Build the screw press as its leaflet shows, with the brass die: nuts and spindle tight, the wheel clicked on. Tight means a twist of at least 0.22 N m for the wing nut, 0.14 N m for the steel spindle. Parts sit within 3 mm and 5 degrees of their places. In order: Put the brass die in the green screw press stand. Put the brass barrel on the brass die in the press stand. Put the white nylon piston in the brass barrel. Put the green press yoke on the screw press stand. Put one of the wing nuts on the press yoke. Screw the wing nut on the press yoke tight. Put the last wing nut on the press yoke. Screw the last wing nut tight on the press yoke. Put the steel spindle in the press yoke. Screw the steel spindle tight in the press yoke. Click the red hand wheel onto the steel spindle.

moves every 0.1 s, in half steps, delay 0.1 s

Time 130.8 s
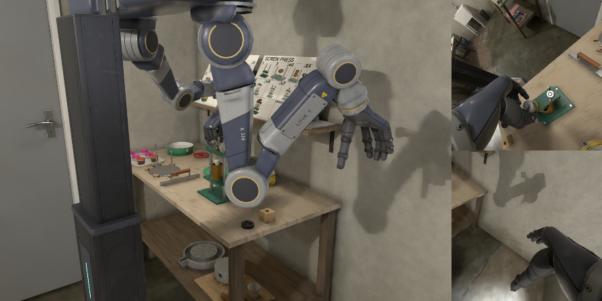C516 R571564446500600500580500559096t515488623i521606624m504606625r487607622l472604602e510574439 L488603632519597511585478548020t515478625i516428626m506457574r490460566l479461559e455545578

L498498499500510500500t500497500i500507500
L496498499500514500500t500500499i501508499
L496498499501538498500t500493498
L496500501501566498500t501486496i502512496m500500497r500500498l500499498
L497500503500588500500t501479495i503517494r500500497l500500497
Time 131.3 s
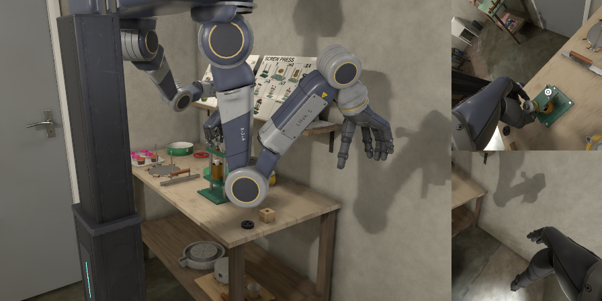C516 R572564446500600500580500559096t515488623i521606624m504606625r487607622l472604602e510574439 L488603632522597507592477532015t516476625i515435626m506457574r490460566l479461559e453547578

L499498504502602501500i503517494m500500497l501500497e451524491
L499498504502606501500m500500497r500500497l501500497
L499500504500608500500m500500497r500500497
L501500502500608500500m500500497l500500498e441516489
L501500502500608500500m500500497r500500497l500500498
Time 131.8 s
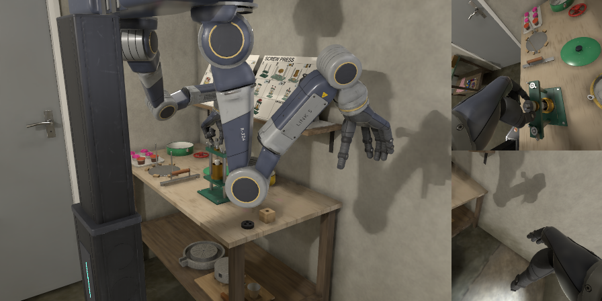C516 R572564446500600500580500559096t515488623i521606624m504606625r487607622l472604602e510574439 L488603633518597487580478444013t516474625i516436626m507456569r490460561l479461555e439554574

L502500501500608500500
L502500499499608498500m500500497r500499497l500499498e447502490
L502500499499608498500
L502500499501608498500i502518494m500500497
L503500497500608500500m500499498r499499499l500499499e466484510
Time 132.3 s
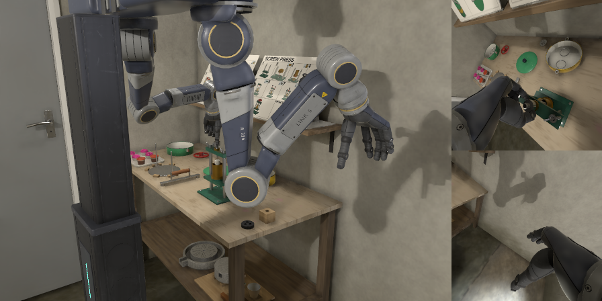C516 R572564446500600500580500559096t515488623i521606624m504606625r487607622l472604602e510574439 L489603633498597477492477403013t516473625i516435626m507456565r490459558l479460552e424555571

L501500496500608500500
L502500494499606498500
L500500494498606499500r500499499l500499499
L500500494498608499500
L498500493498608499500
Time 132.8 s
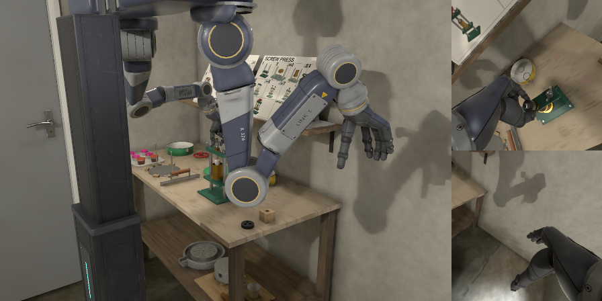C516 R571564446500600500580500559096t515488623i521606624m504606625r487607622l472604602e510574439 L489604632479597491413477456013t516473625i516435626m507455563r490458557l478459551e419550576

L498500493498608499500e538458539
L496500493498608499500
L493500494498608499500
L493500494498606499500
L493500494498594501500
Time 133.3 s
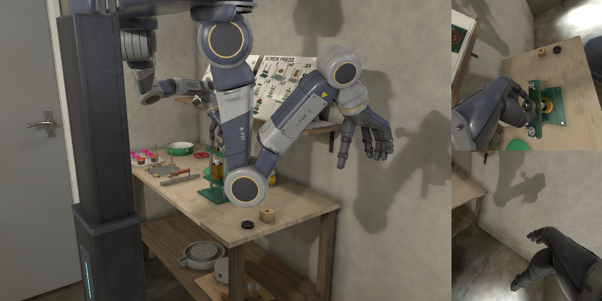C516 R572564446500600500580500559096t515488623i521606624m504606625r487607622l472604602e509574439 L489604632481597513418477553013t516473625i516435626m507455563r490458556l478458551e430540585

L495498497498576501500
L497498497500544500500
L497498497500516500500
hold
hold
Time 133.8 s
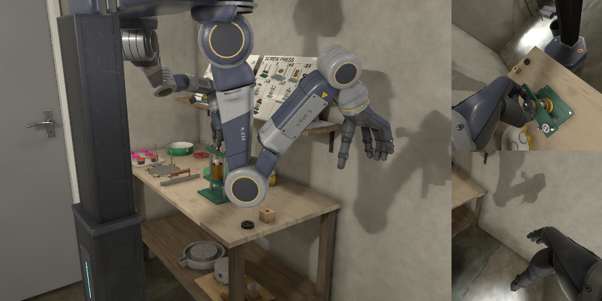C516 R572564446500600500580500559096t515488623i521606624m504606625r487607622l472604602e509574439 L489604632491597521459478589013t516473625i516435626m507455563r490458556l478458551e440534588

L499498498500494500500t501487497i502514496r500499500
L499498498500484500500t500495499i500505499
L501498498502460501500t500501500i500499500r500501500e475508500
L502498501502432501500t501502500i500498500r500501500
L501500502500410500500t501503500i500497500
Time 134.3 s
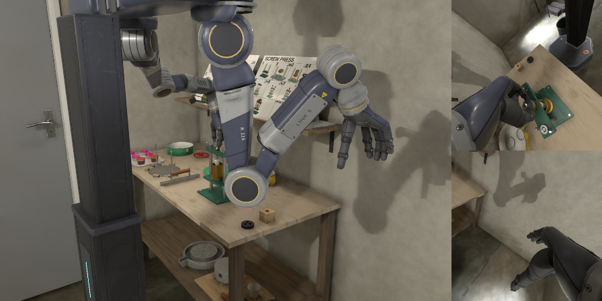C516 R572564446500600500580500559096t515488623i521606624m504606625r487607622l472604602e509574439 L489604632488597519447477581014t514474625i515434626m507455563r490458556l478458551e437535588

L501500502500394500500t501504500i500496500
L501498502500388500500i500496500m500501505r500500503l500502504e440538468
L501498504501388498500m500502507r500501503l500501503
L499498502500390500500t499500500i500499500m500502507r500501507l501502506
L499498502500390500500m500500506l501501502
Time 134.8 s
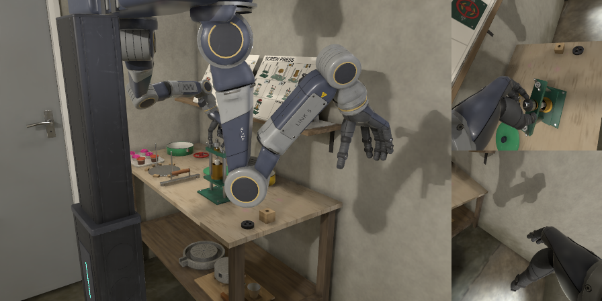C516 R571564447500600500580500559096t515488623i521606624m504606625r487607622l472604602e510574439 L489604632477597500403477501021t516478625i515428626m507457567r490459558l478460553e422545580

L498498501500392500500i500501500l500500502e484526473
L496498501500392500500m500499503r500500502l500500502
L496498501500390500500r500500502
L496498501500388500500r500500502
L494500498500388500500l500500502e536512497
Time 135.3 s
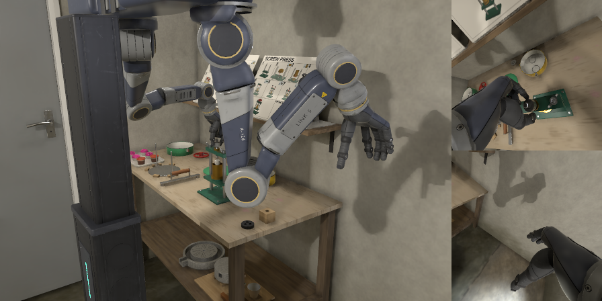C516 R571564446500600500580500559096t515488623i521606624m504606625r487607622l472604602e510574439 L489604633488597480449477417020t515478625i515428626m507457574r490460564l478460557e420553573

L492500498499386502500
L493500496499386502500
L493500494499386502500l501500501e561494514
L493500494499386502500e563484520
L496500493499386502500e569480520
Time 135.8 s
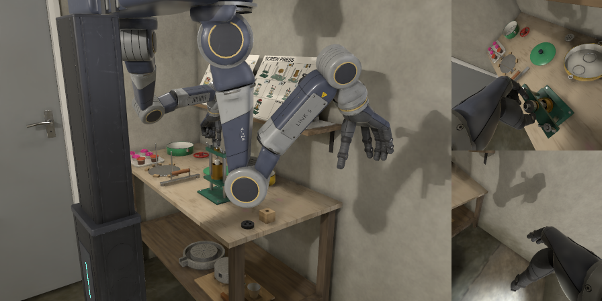C516 R572564446500600500580500559096t515488623i521606624m504606625r487607622l472604602e510574439 L488604633512597481549477416020t515478625i515428626m507457574r490459566l478461559e432555573

L496500491498388501500
L496498491498388501500
L498498491500388500500
L500498492500388500500
L500498492500398500500
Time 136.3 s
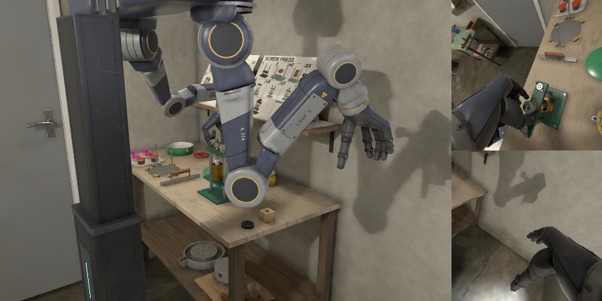C516 R572564446500600500580500559096t515488623i521606624m504606625r487607622l472604602e510574439 L488604632523597501597477504021t514478625i515428626m507457574r490459566l479461560e449549576

L500498492500416500500e531468516
L500498494500448500500
L499498498500480500500
L499498498
hold
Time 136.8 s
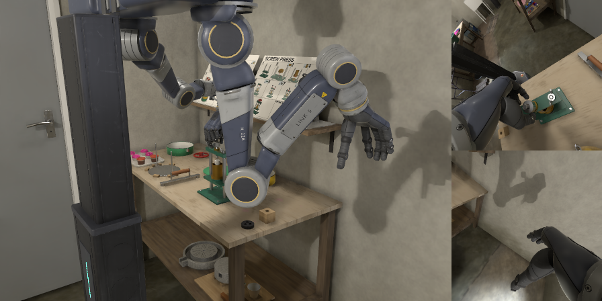C516 R571564446500600500580500559096t515488623i521606624m504606625r487607622l472604602e510574439 L488604632517597514576477561021t514478625i515428626m507457574r490459566l479461560e456543579

hold
hold
L499498498500504500500t501493500i500507500
L499498498500508500500
L499500498500510500500i500508499
L496500499500516500500t500498499i500504499
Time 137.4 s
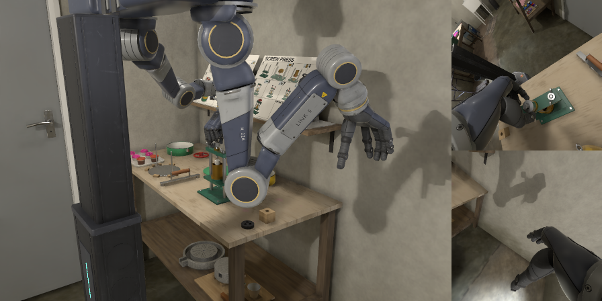C516 R571564446500600500580500559096t515488623i521606624m504606625r487607622l472604602e510574439 L488604632518597514578477559015t515475625i515433626m507457574r490459566l479461560e456543579

L496498499500538500500t500491498i501509498m499500499l500500499
L496498501500564500500t501484496i502515496m500500497r500500497l500500497
L495500503500586500500t501480494i503519494
L497500503500600500500m500500497r500500497l501500497e451528489
L497500503500606500500t500479494m500500497r500500497l501499498
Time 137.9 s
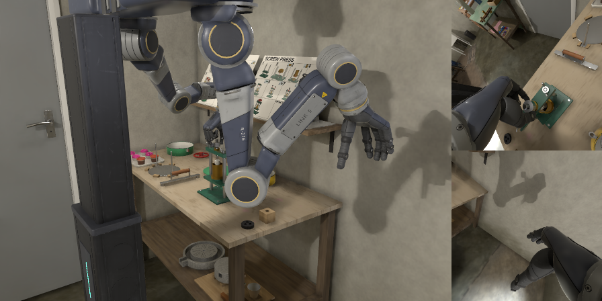C516 R572564446500600500580500559096t515488623i521606624m504606625r487607622l472604602e510574439 L488604632522597504596478517013t516474625i515436626m507456572r490460563l479460557e451548577

L499500504500608500500t500480494m500500497l501499498
L499500504501608498500m500500497r500500497l500500498e439520486
L501500502501606498500
L501498502500606500500m500500497r500499497l500500498
L502498501500606500500e443506489
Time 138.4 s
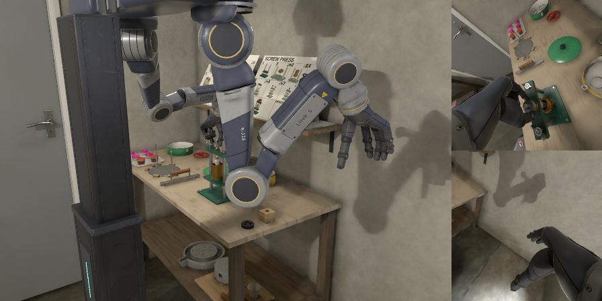C516 R572564446500600500580500559096t515488623i521606624m504606625r487607622l472604602e510574439 L488605633515597483564477427013t516474625i515436626m507456567r490460560l479460554e435554573

L502500501501606498500m500500497r500499498l500499498
L502500499499608498500
L503498497499608498500m500499498r499499498l500499498e458488504
L501500496501606498500
L501500496501606498500
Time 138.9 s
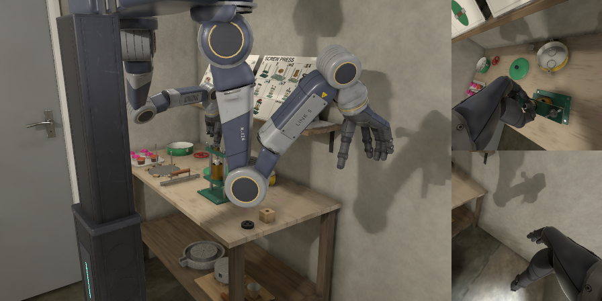C516 R571564446500600500580500559096t515488623i521606624m504606625r487607622l472604602e510574439 L489605633493597478471477407013t516473624i515435626m507456564r490458557l478459552e422554572

L501498496498606499500
L499500496498606499500
L498500493498608499500
L498500493498608499500t499481495i503519494r500499500e527462538
L497500495498606499500
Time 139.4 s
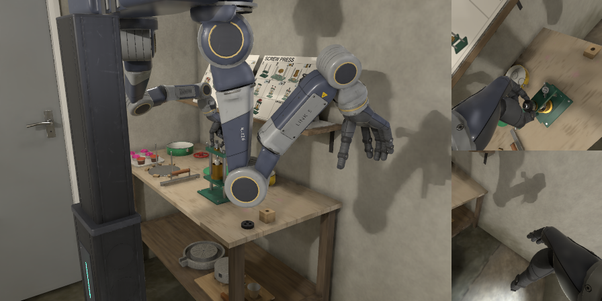C516 R572564446500600500580500559096t515488623i521606624m504606625r487607622l472604602e510574439 L489605632477597495406477477013t516473624i515435626m507455563r490458556l478459551e420548577

L495498495498606499500
L495498495498604499500
L495500497500594500500
L495498497500576500500
L497498497500544500500
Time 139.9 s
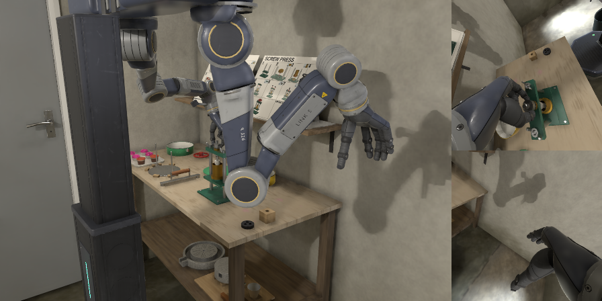C516 R572564446500600500580500559096t515488623i521606624m504606625r487607622l472604602e510574439 L489606632484597516428477565013t515473625i516435626m507455563r490457556l478459551e433538586

hold
L498498499499502502500
hold
hold
L498498499500494500500t500486496i502515495
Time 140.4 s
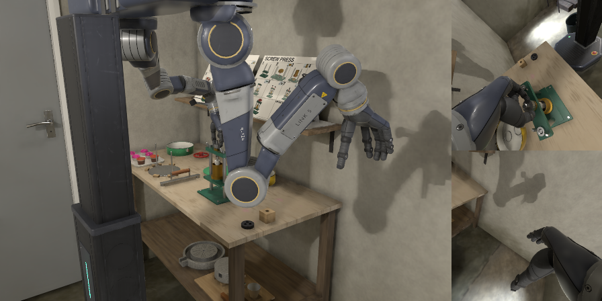C516 R571564446500600500580500559096t515488623i521606624m504606625r487607622l472604602e510574439 L489606632487597518442478579013t515473625i516435626m507455563r490457556l478459551e437536587

L498498499500486500500t500495499i500505499e491498502
L500498500502462501500t500501500i500499500
L501498502502436501500t501502500i500498500
L501498502500416500500t501503500i500497500
L499500502500402500500t501504500i500497500e447532474
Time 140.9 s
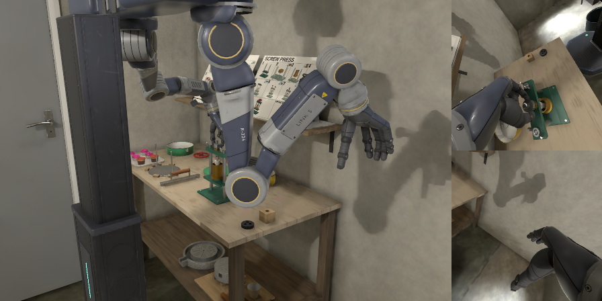C516 R571564446500600500580500559096t515488623i521606624m504606625r487607622l472604602e510574439 L489606632482597514423477559016t514475625i515432626m507455563r490457556l478459551e432539586

L499498504500396500500i500496500m500501505r500500503l500500503
L499498502501396498500t500502500i500497499m500502507r500501504l500501503
L499498502502396501500i500499500m500502507r500502507l501502506
L499498502500396500500m500500506r500501504l500501503e480524472
L499498502501396498500r500499503
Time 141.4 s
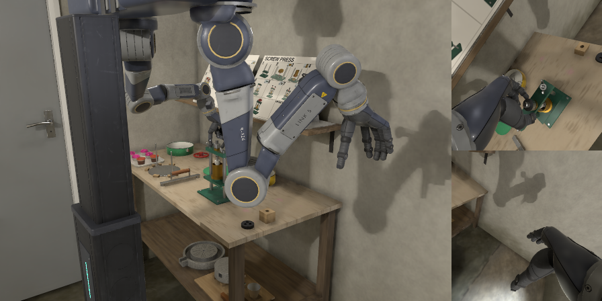C516 R571564447500600500580500559096t515488623i521606624m504606625r487607622l472604602e510574439 L489606633478597493407477470021t515478625i515428625m507457570r490459560l478460554e420548577

L498498501500396500500m499499503r500500502l500500502
L494500500500394500500t500499500r500500502
L494500498500394500500m500500501e525516492
L495500497499396502500r500501501l501500501
L494498498499396502500r500501501l501500501
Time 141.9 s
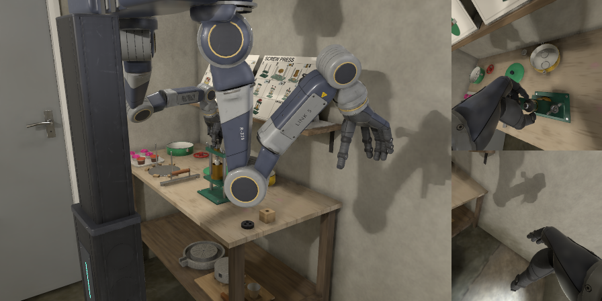C516 R571564446500600500580500559096t515488623i521606624m504606625r487607622l472604602e510574439 L489606633495597478475477406020t515478625i515428626m506457574r490459564l478460558e421554572

L493500496499394502500e551500509
L493500494499396502500r500500501e556492515
L495498495499396502500r500500501e560488516
L496500493498396499500
L496500493500396500500l500501501
